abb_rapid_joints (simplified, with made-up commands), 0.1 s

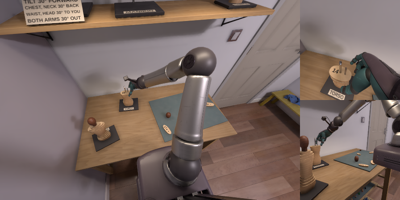R joints 19 43 37 102 84 -5 -71, 618 169 185, 3 48 -88, 100 -8 -1, 51, tips 15 2 124, 15 91 126, 6 44 74, -10 40 65, -21 40 59. Torso joints 686. Base. Camera 16 138 805, 61 -13 -79, -21 -98 0
MoveAbsJ [19.3,42.5,37.0,101.9,84.2,-4.8,-71.1], v10, fine, tool0;
g_MoveTo 50.5;
Set_thumb [14.5,1.7,124.5];
Set_index [14.7,91.0,125.5];
Set_middle [6.3,43.6,73.9];
Set_ring [-10.1,40.3,65.4];
Set_little [-21.3,39.6,58.9];
Set_torso [686.3];
Set_base [0.0,0.0,0.0];

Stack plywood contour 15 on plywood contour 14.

MoveAbsJ [8.4,36.5,18.1,101.5,79.2,8.5,-60.1], v800, fine, tool0;
g_MoveTo 50.7;
Set_thumb [14.5,1.5,124.5];
Set_index [14.7,91.2,125.5];
Set_middle [6.3,43.1,73.7];
Set_ring [-10.2,40.5,66.2];
Set_little [-21.4,38.6,59.7];
Set_base [-0.1,-0.1,0.0];
